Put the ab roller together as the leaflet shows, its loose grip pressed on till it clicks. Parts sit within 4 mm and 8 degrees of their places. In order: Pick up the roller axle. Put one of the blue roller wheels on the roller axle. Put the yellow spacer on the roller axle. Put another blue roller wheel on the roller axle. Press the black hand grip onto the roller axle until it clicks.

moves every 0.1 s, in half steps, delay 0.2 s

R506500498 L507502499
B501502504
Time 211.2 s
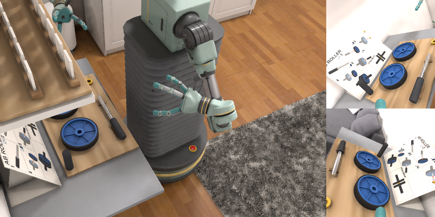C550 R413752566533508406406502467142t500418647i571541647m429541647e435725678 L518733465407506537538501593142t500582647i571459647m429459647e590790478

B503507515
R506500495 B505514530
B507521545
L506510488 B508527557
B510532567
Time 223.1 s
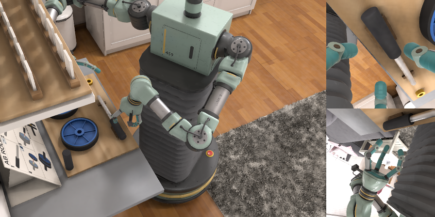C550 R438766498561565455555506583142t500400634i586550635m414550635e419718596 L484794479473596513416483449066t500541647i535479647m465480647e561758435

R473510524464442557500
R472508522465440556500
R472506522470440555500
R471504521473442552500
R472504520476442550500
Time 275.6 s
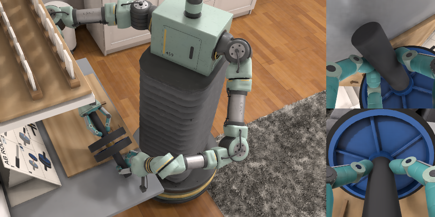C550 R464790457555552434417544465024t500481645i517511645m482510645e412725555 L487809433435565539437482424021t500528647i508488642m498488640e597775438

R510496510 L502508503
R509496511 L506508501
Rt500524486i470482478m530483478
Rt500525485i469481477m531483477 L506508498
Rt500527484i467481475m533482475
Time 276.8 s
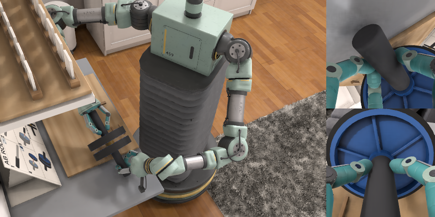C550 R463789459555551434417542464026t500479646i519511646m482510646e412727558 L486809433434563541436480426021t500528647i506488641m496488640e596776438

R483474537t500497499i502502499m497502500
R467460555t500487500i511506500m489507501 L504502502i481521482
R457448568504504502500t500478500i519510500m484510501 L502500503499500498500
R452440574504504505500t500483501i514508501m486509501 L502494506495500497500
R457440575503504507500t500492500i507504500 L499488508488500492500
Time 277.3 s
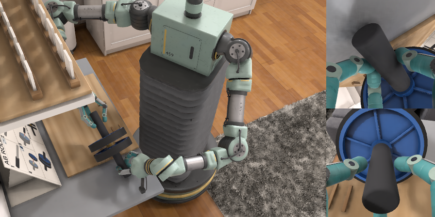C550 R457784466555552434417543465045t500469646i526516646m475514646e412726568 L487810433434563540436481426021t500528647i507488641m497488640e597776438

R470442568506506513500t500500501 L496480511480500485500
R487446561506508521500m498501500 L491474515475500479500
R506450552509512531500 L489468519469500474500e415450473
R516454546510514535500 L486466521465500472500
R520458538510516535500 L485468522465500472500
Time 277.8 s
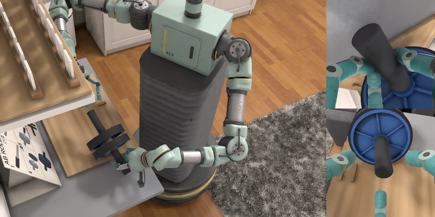C550 R448772480548556433412536468069t500457647i537522646m463521647e416720590 L486807434440572534434479428021t500528647i507488641m496488640e595771435

R518464532508514532500 L485472522469500474500
R516474523507510525500 L489480519475500479500
R514484514505506516500 L491486515480500485500
L496492511486500488500
R513498500 L498496507491500492500
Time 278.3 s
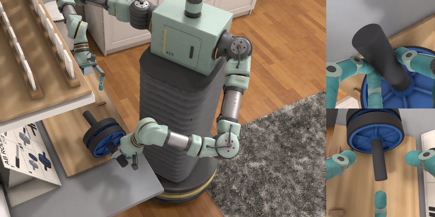C550 R448763490523570433403513480070t500457647i537522646m463521647e419718598 L482800438457590512429475434021t500528647i507488641m496488640e584760429

L501498504
L502500503498500497500i481522482
hold
hold
hold
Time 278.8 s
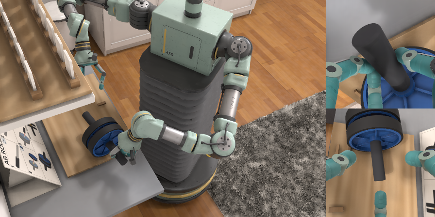C550 R449762490521571433402512481070t500457647i537522646m463521647e419717598 L482799439461592507428475435021t500528647i507488641m496488640e580756428

Lt500474488i483514487m513515488
L504502499t500491497i495506497m505506497
Lt500501500i501500500m499500500
Lt500502500i502500500m498499500
L506500501t500502500i502499500m498499500
L507494499t500503500i503499500m497498500
L513484497t500512500i520493503m482493504
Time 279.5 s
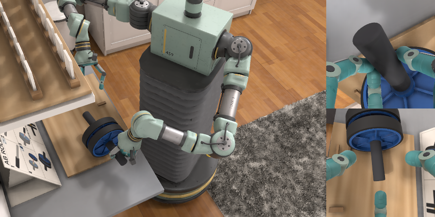C550 R449762490521571433402512481070t500457647i537522646m463521647e419717598 L482799439462592507428475435025t500531647i508487642m495486641e579755428

L519472495i523493504m477494505
L532458492501500504500t500505499i518496503m480496504
L542446489503500510500t500497499m488499502
L556436486505500519500t500496500i504500501m494500501
L566430483507500525500m496500501
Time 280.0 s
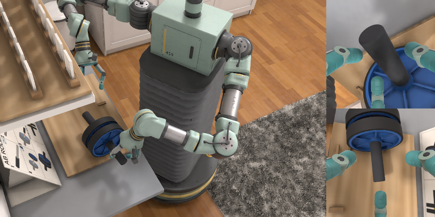C550 R448762490521571433402512481070t500457647i537522646m463521647e419717598 L484796438462592507428475435054t500542647i527481645m477481645e582753426

L572430484507500528500
L570432485507500528500
L555448489507500522500
L539464492505500516500
L520482497
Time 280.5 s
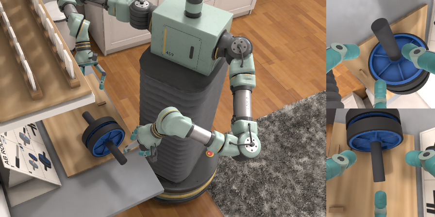C550 R449762490521571433402512481070t500457647i537522646m463521647e419717598 L497779434446584510434465434060t500538647i532481647m468481647e602752424

hold
L504500499501502502500
hold
hold
L504502502
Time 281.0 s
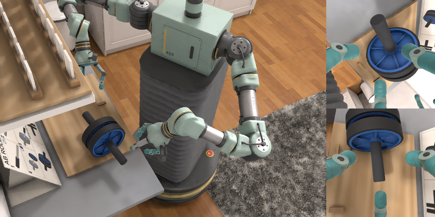C550 R448762490521571433402512481070t500457647i537522646m463521647e419717598 L502774433440579512436462433060t500538647i533481647m468481647e609752425

hold
hold
hold
hold
hold
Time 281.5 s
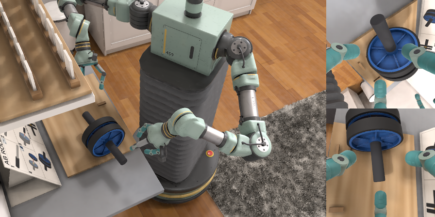C550 R449762490521571433402512481070t500457647i537522646m463521647e419717598 L502774433440579512436462433060t500538647i533481647m468481647e609753425

hold
hold
hold
hold
hold
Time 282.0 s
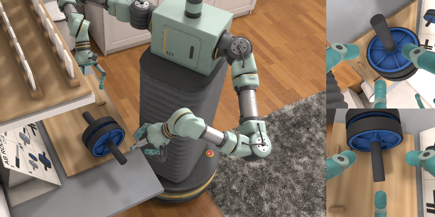C550 R449762490521571433402512481070t500457647i537522646m463521647e419717598 L502774433440579512436462433060t500538647i533481647m468481647e609753425

done
